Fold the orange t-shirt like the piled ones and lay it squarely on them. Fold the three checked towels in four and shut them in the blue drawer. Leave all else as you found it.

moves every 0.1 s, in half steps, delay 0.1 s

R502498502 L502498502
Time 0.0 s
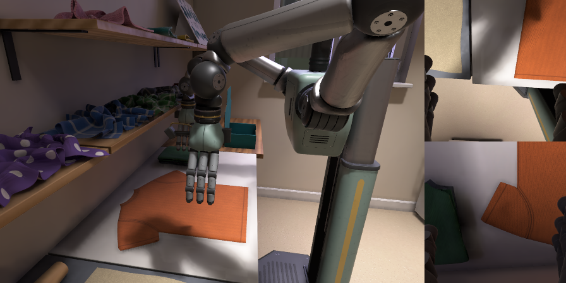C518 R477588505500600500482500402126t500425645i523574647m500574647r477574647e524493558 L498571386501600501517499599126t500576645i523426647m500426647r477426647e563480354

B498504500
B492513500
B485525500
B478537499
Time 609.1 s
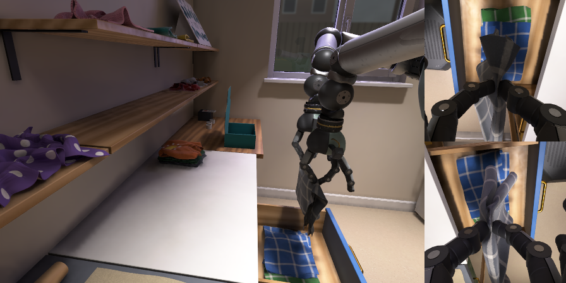C518 R582580448497599485598500481000t500485646i523578645m500502648r477577645e617484520 L574579405501600505402500519000t500511644i523422645m500494645r477411640e593482335

R518510498500500502500 L518510498500500502500
R526518496503500503500 L526516496501500504500
R534524495503500503500 L532522497
R538530494503500503500 L534528497501500504500
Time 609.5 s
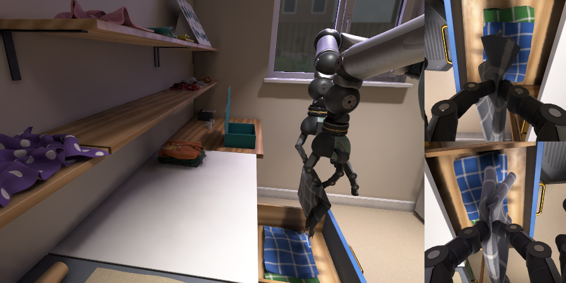C518 R586583447495599486598502481000t500485646i523578645m500502648r477577645e617485520 L578582404499600506402498519000t500511644i523422645m500494645r477411640e593483334

R536532496503500503500 L534532497501498506500
R532534497503500503500 L532534497
R530536496501500506500 L530534497501500504500
R526536496501500506500 L526534496501500506500
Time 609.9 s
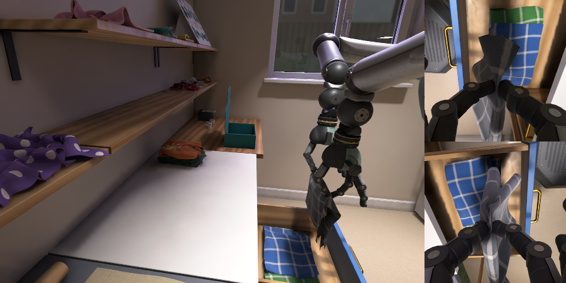C518 R593591446493599488598505481000t500485646i523578645m500502648r477577645e615489520 L585589404496600506402495519000t500511644i523422645m500494645r477411640e593488333

R522538497503500505500 L522536497501500506500
R518540498503500505500 L520540498501500506500
R518542498501500506500 L518542498501500506500e493524508
R516542499499500506500 L516542500501500506500e493524508
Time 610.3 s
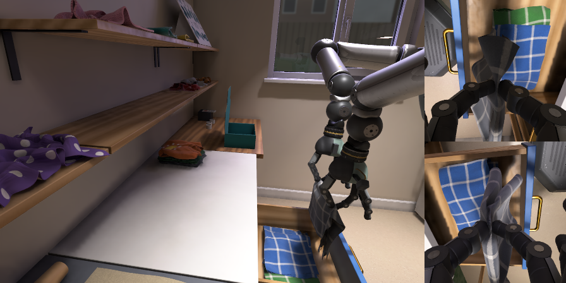C518 R597600446488599490598510481000t500485646i523578645m500502648r477577645e614495518 L589598403492599507402491519000t500511644i523422645m500494645r477411640e592493333

R512542499499500506500 L514540499501500506500e495528505
R504538501501500506500 L506536501501500506500e497526503
R497532503 L496532501501500506500
R486528503501500504500 L486528503
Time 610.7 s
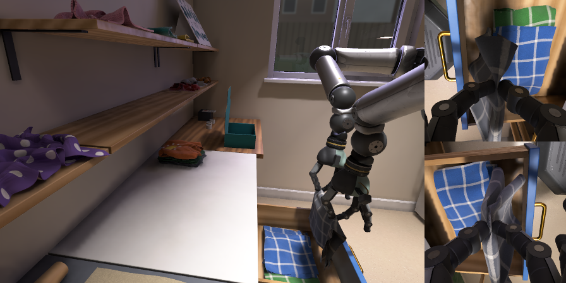C518 R599609446484598491597514481000t500485646i523578645m500502648r477577645e613501516 L590607403488599508403486519000t500511644i523422645m500494645r477411640e591499334

R479526505 L479526505500500502500
R475522508 L475522508500500502500
R475520508500500502500 L475520506
R473516506e497506497 L475518506
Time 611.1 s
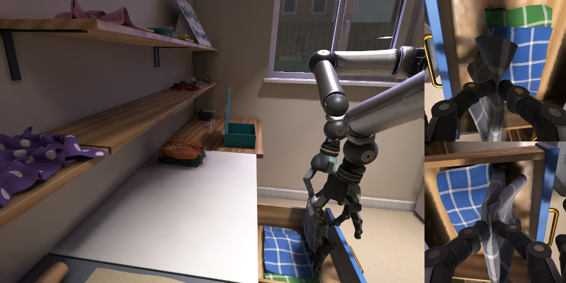C518 R594615447483598491597515481000t500485646i523578645m500502648r477577645e612505516 L585613404486599508403485519000t500511644i523422645m500494645r477411640e590503336

R471516506e498506498 L473516506
R471516506e498506498 L473516506
R473516508 L473516508
R475518506 L473518508
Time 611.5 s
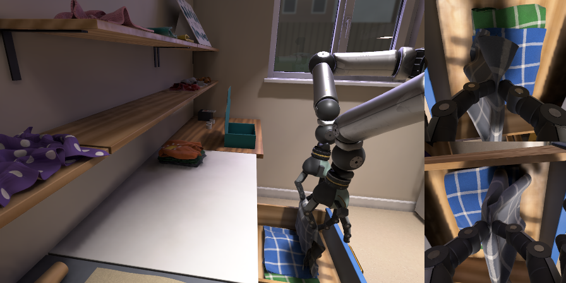C518 R587619448482598491597516481000t500485646i523578645m500502648r477577645e612507515 L579617405486599508403485519000t500511644i523422645m500494645r477411640e589505337

R475520506498500498500 L473518506
R475520506 L475520506500500500500
R475518508500500498500 L477520507500500498500
R477520507 L477522507
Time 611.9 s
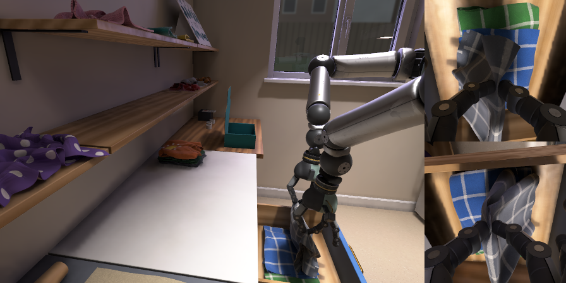C518 R581624449483598490597514481000t500485646i523578645m500502648r477577645e612510514 L573622406487599508403486519000t500511644i523422645m500494645r477411640e589508340

R477522505500500498500 L477522505500500498500e493506524
R479522505 L480520504e494506520
R480518504 L480516504e496512519
R488514503500500500500 L487514505e497512515
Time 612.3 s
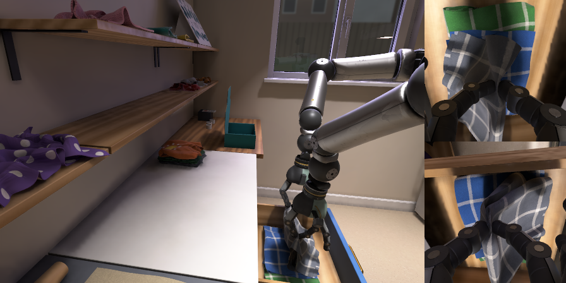C518 R575629450485598490597513481000t500485646i523578645m500502648r477577645e611513512 L567627407489599508403487519000t500511644i523422645m500494645r477411640e587510344

R492510502 L492510502500498500500e498510511
R496504501 L496504501e499510506
R498498502500500500500 L500498500500500500500
L502498500
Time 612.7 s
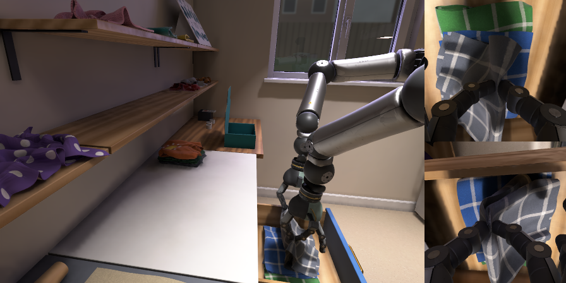C518 R573631451485598491597513481000t500485646i523578645m500502648r477577645e611514510 L565629408489599508403488518000t500511644i523422645m500494645r477411640e587512345

hold
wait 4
R498502498 L498500500
R494504499 L492502500
R489508498500500498500 L487508499
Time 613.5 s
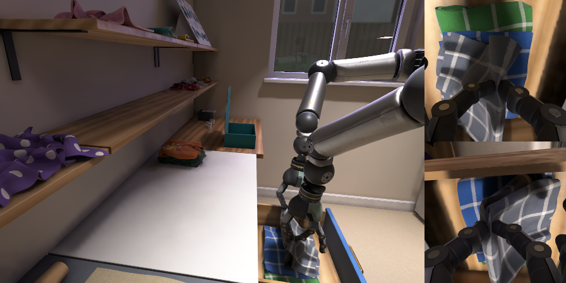C518 R573631451485598491597513481000t500485646i523578645m500502648r477577645e611515510 L565629408489599508403488519000t500511644i523422645m500494645r477411640e587512345

R484510500 L485510499500500498500
R482512500 L484512501
R482514502 L480514502
R482516504500500498500 L482516504
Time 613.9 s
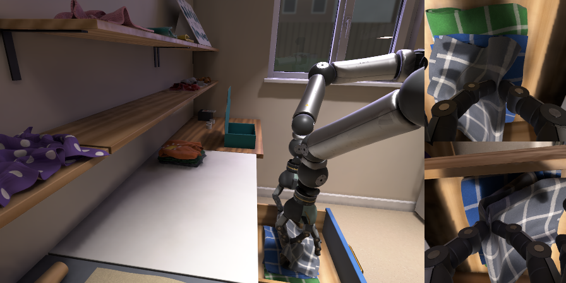C518 R569633450486599490597512481000t500485646i523578645m500502648r477577645e611516508 L561631408490599508402489519000t500511644i523422645m500494645r477411640e587514347

R485516505 L484516503498500498500
R487516505 L484516503
R487518507 L487516507
R488518509 L490518508500500500500
